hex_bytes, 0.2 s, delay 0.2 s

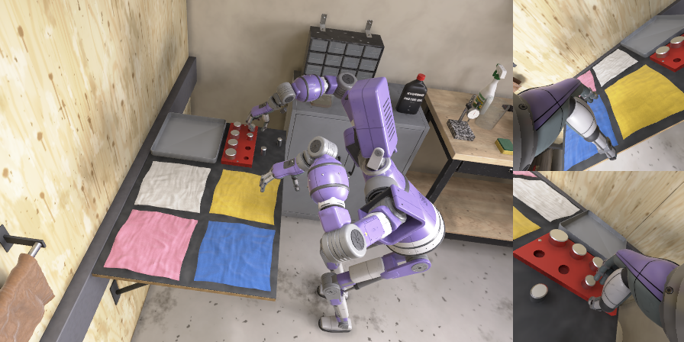R 94 1002 1345, 0 100 0, -100 0 9, 34, tips 15 22 124, 23 72 125, 6 72 125, -10 40 66. L 163 884 864, 0 100 0, 100 0 -8, 96, tips 15 12 123, 21 -106 124, 4 -106 125, -13 -107 122. Base. Camera 1980, 6 69 72, 100 -9 0

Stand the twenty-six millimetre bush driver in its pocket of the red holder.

9677588327FB7FC7F49DA800800800800800800800800800800800800800800800800800800000800800800800800800800800800800800800800800800
